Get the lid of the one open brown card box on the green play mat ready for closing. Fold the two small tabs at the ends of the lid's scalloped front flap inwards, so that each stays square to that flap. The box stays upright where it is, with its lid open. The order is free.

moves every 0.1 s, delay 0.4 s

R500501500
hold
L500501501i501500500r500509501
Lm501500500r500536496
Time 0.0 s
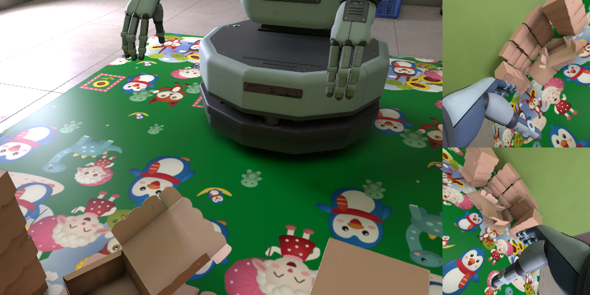C533 R467561435501600500468500405080t513490603i518589604m503590605r489590602e500459491 L548560391500600500531500595081t513510603i518411604m503411605r489410602e606470436

Li502500500m502500500r502554473
Lr502544457
Lr502521462
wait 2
Lr500499496
hold
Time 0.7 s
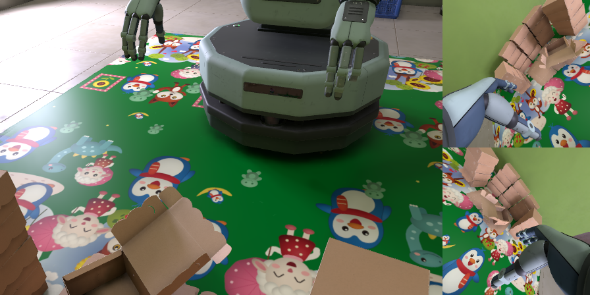C533 R467561435501600500468500405080t513490603i518589604m503590605r489590602e500459491 L548560391500600500531500595081t513510603i520411604m505411605r491464578e605470436

Ri501500500r500491501
Rm501500500r500464495
Ri502500500m502500500r502446473
Rr502457456
Rr502480461
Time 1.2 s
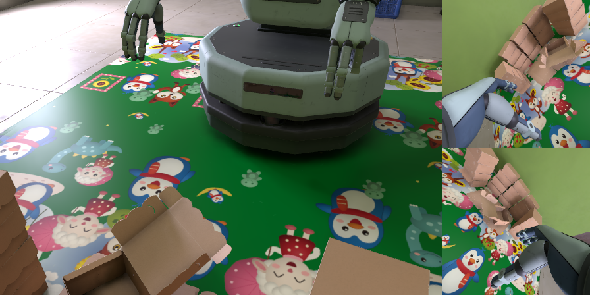C533 R467561435501600500468500405080t513490603i518589604m503590605r489590602e500459491 L548560391500600500531500595081t513511603i520411604m505411605r491467557e605470436

Rr501497479
hold
Ri500499501r500500497
R501504498498499501500t500503501i500494501m500496500
R503509494496498502500t500507501i500490501m500493500
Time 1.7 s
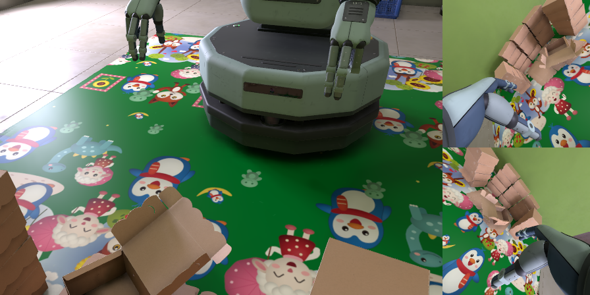C533 R467561435501600500468500405080t513490603i520589604m505590605r491533563e500459491 L548560391500600500531500595081t513511603i520411604m505411605r491466556e605470436

R505515489493498502500t500510501i500489500m500490500
R506520485491497503500t500511500m500489500
R507524483490495505500t500511500i500494499m500489500
R508526482489495505500t500511500i500493500m500489500
R509526482488495505500t500511500i500490500m500489500
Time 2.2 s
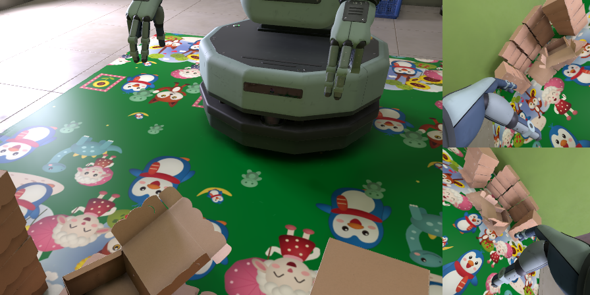C533 R468563434499600497470497405079t513492604i520582606m505586605r492533556e499459488 L548560391500600500531500595081t513511603i520411604m505411605r491466556e605470436

R508526481488495505500t500511500i500489500m500489500
R508526481488495505500t500511500i500489500m500489500
R509527481488495505500t500509500i500495500m500495500
R509527481488495504500t500503500i500495500m500495500e476538472
R508527481488495504500t500503500m500497500e486545470
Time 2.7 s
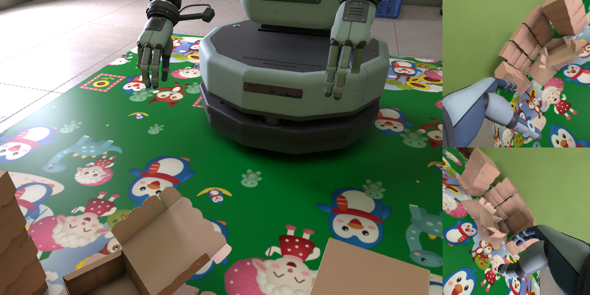C533 R472575423493597478479477405047t513509605i520569605m505569605r492533556e493469470 L548560391500600500531500595081t513511603i520411604m505411605r491466556e605470436

R506526480488496505500t500504499i500497499m500497499
R507525479488495506500t501516496i499491498m500492497r500501498
R508525479487495505500t500501500i500499500m500499500r500501500
R508525479487495504500t501508498i500496499m500496499r500500499
R506524480489495504500t499493502i501504501m500503502r500500501
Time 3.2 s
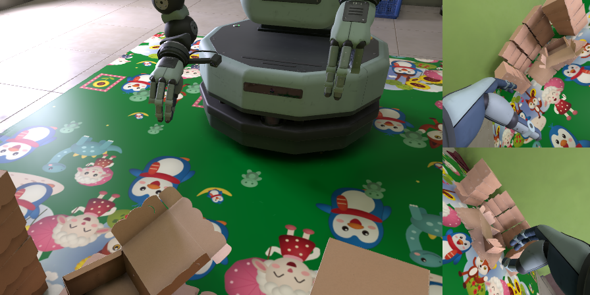C533 R476590412489589456490454412025t513520605i520558605m505558605r492533556e485491452 L548560391500600500531500595081t513511603i520411604m505411605r491466556e606470436

R504522481490495504500
R502517483492496503500m500503501r500500501
R500512487494498502500
R499507492496499502500
hold
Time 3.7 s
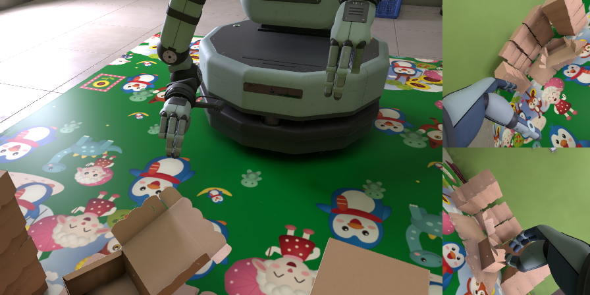C533 R480603399486575436502435424012t513528603i520553604m505553604r491534555e496517441 L548560391500600500531500595081t513511603i520411604m505411605r491466556e606470436

hold
hold
hold
R501505496
R501509490t500503500i500498500m500498500
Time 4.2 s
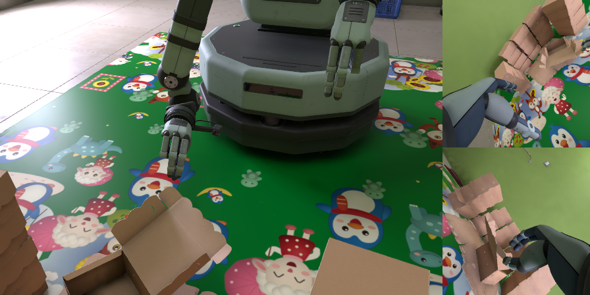C533 R480608393486568428508428431021t512522605i520556605m505556605r491534556e495526440 L548560391500600500531500595081t513511603i520411604m505411605r491466556e606470436

R499511487500500499500t500506500i500495500m500495500
R499510487t500506500
R499507490t500506500i500495500m500495500
R499504493t500505500i500495500m500495500
R499502496500499501500t500505500i500495500m500495500
R500501498501499501500t500505500i500494500m500495500
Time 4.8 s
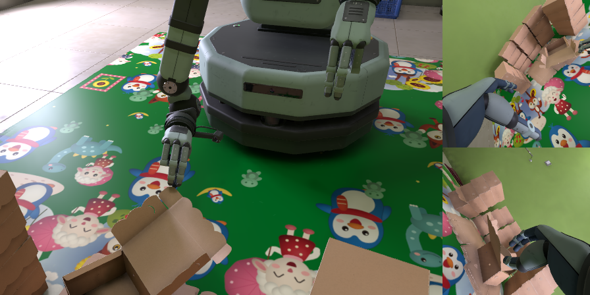C533 R481611389486568428507428431017t512525605i520555605m505554605r491534556e491528441 L548560391500600500531500595081t513511603i520411604m505411605r491466556e606470436

R500500498502499501500t500506500i500494500m500495500
R499499498502499502500t500503500i500496500m500498500
R500498498504498503500t501506498i499498499m500498499r500500499
R500497498506496505500t501510496i498497498m500497498r500500497
R501497497508495507500t502512495i498496497m500495497
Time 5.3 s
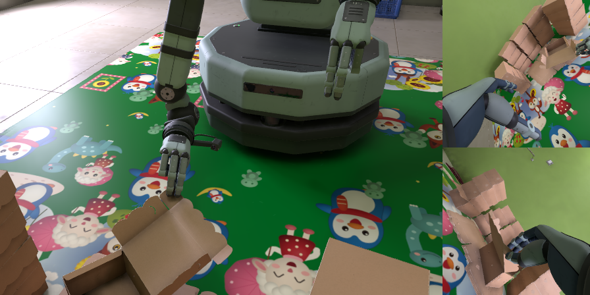C533 R480613386486568428508429430002t512532605i520547606m505547605r491534556e489530441 L548560391500600500531500595081t513511603i520411604m505411605r491466556e606470436

R501497496510494509500i499495497e502481501
R501497496511494509500t501511496i499493498m499494497r500500498e499479502
R500498496511494509500r500500498e494480503
R501499497512493509500r500500498e493479504
R502499497512493508500e494480504 L500500500
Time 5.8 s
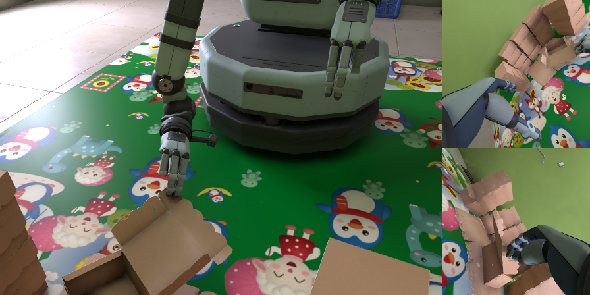C533 R480612384484574434518437425000t512536604i520545605m505545605r492534553e490525441 L548560391500600500531500595081t513511603i520411604m505411605r491466556e606470436

R502499496512494508500i499495498r500500498e495482504
R502499496512494508500e495481505
R502499497512494508500e495483505
R502500497512494508500r500501498e497486504
R502500496512493508500e499489503
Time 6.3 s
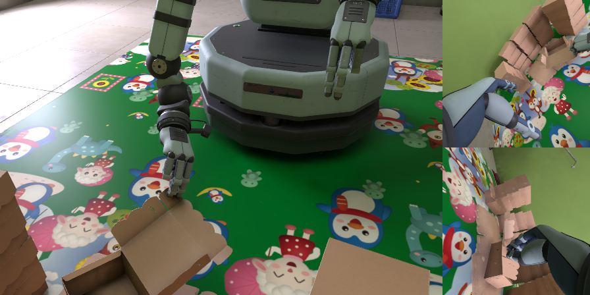C533 R481611383478583449537459417000t512535604i520544606m505544605r492534551e488515442 L548560391500600500531500595081t513511603i520411604m505411605r491466556e606470436

R502500496512493508500e499491503
R502500497511495507500e499492503
R501500498508496506500r500501499
R501500499504497504500
hold
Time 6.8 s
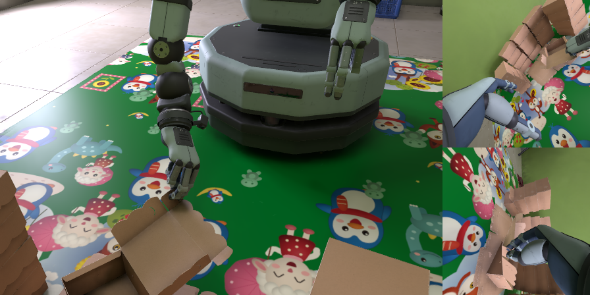C533 R481610381469589466552486416000t512535604i520544605m505544605r492535548e486507444 L548560391500600500531500595081t513511603i520411604m505411605r491466556e606470436

hold
hold
R501501499504498502500 L498504497501497502500t500497501i500506501m500503500
R502501498507497505500e502497501 L495508494502494504500t500493501i500510501m500507500
R501501498506497504500 L492513491502491506500t500490501i500511501m500510500
